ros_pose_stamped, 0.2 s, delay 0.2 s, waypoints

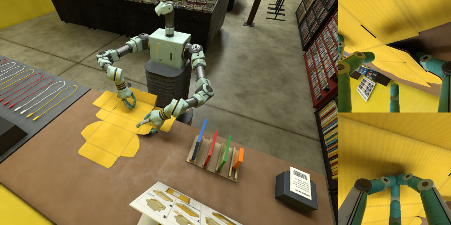R 559 -34 16, 5 26 -96, 22 94 27, 2, tips 0 -6 144, 8 6 146, -8 6 146. L 671 143 47, 25 -68 -69, 19 74 -65, 78, tips 0 47 146, 41 -24 147, -40 -23 146. Base. Camera 1077 484 768, -59 -27 -76, -42 91 0
right_pose: {position: {x: 0.5586, y: -0.0341, z: 0.0159}, orientation: {x: 0.113, y: 0.984, z: 0.134, w: 0.012}}
right_gripper: {position: 0.0015}
right_thumb: {thumb_x: 0.0000, thumb_y: -0.0060, thumb_z: 0.1436}
right_index: {index_x: 0.0084, index_y: 0.0061, index_z: 0.1458}
right_middle: {middle_x: -0.0078, middle_y: 0.0061, middle_z: 0.1456}
left_pose: {position: {x: 0.6706, y: 0.1430, z: 0.0469}, orientation: {x: 0.045, y: 0.919, z: -0.360, w: 0.151}}
left_gripper: {position: 0.0779}
left_thumb: {thumb_x: 0.0000, thumb_y: 0.0471, thumb_z: 0.1460}
left_index: {index_x: 0.0410, index_y: -0.0238, index_z: 0.1466}
left_middle: {middle_x: -0.0403, middle_y: -0.0231, middle_z: 0.1463}
base: {forward: 0.0000, left: 0.0000, turn_left: 0.000}

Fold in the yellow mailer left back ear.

right_pose: {position: {x: 0.5584, y: -0.0333, z: -0.0005}, orientation: {x: 0.113, y: 0.985, z: 0.130, w: 0.002}}
right_gripper: {position: 0.0137}
right_thumb: {thumb_x: 0.0000, thumb_y: -0.0195, thumb_z: 0.1507}
right_index: {index_x: 0.0114, index_y: 0.0051, index_z: 0.1478}
right_middle: {middle_x: -0.0119, middle_y: 0.0051, middle_z: 0.1476}
left_pose: {position: {x: 0.6712, y: 0.1313, z: 0.0572}, orientation: {x: 0.036, y: 0.940, z: -0.311, w: 0.136}}
left_gripper: {position: 0.0610}
left_thumb: {thumb_x: 0.0000, thumb_y: 0.0383, thumb_z: 0.1455}
left_index: {index_x: 0.0298, index_y: -0.0172, index_z: 0.1451}
left_middle: {middle_x: -0.0291, middle_y: -0.0170, middle_z: 0.1448}
base: {forward: 0.0001, left: 0.0002, turn_left: 0.001}
